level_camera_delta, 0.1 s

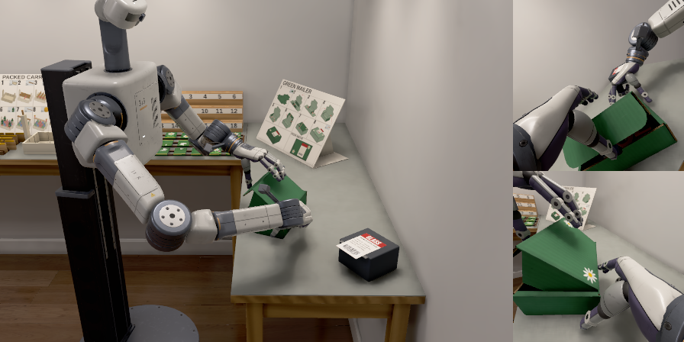R 87 754 1307, -28 82 50, 67 -20 71, 96, tips 15 -12 123, 24 105 124, 7 107 125, -10 40 67, -22 39 59. L 21 661 1410, 39 90 -21, -79 45 41, 96, tips 15 13 123, 21 -106 124, 4 -106 125, -13 -107 121, -28 -104 102. Base. Camera 1594, 0 40 91, 100 0 0

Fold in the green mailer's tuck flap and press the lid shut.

R500500500t500500500i500500500m500500500r500500500l500500500 L485481507504500507500t500499500i500500500m500500500r500500500l500500500 B500500500
